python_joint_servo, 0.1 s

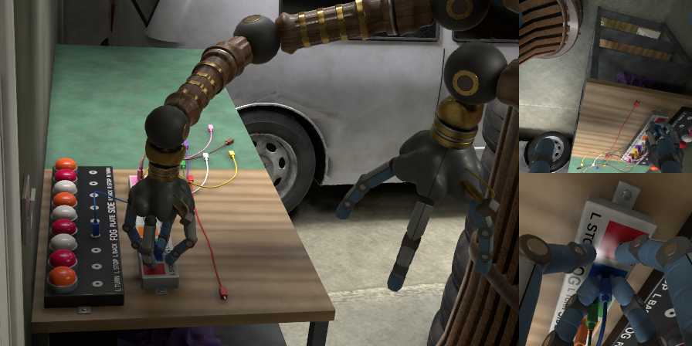R joints 24 73 -98 82 71 -82 86, 728 -57 47, 2 -5 -100, 90 -43 4, 31, tips 0 -27 179, 27 0 179, -4 24 177, -24 4 177. L joints 99 97 -84 143 -75 77 102, 395 368 322, 5 -20 -98, 53 83 -15, 195, tips 0 110 179, 110 0 179, 0 -110 179, -110 0 179. Torso joints 453. Base. Camera 891 1336 885, -23 -88 -42, -97 21 10
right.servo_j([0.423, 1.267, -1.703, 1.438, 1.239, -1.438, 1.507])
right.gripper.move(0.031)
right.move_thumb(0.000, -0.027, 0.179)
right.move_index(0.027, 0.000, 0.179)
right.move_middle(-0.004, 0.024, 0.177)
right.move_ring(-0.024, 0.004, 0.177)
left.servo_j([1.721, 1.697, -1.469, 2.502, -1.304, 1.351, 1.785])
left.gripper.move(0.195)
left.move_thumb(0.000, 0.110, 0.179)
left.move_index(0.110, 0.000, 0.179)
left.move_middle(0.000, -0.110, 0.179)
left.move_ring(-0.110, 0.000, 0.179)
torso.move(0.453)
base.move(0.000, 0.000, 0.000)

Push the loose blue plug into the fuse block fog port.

right.servo_j([0.423, 1.267, -1.702, 1.439, 1.240, -1.439, 1.508])
right.gripper.move(0.016)
right.move_thumb(0.000, -0.026, 0.179)
right.move_middle(-0.008, 0.016, 0.174)
right.move_ring(-0.014, 0.007, 0.173)
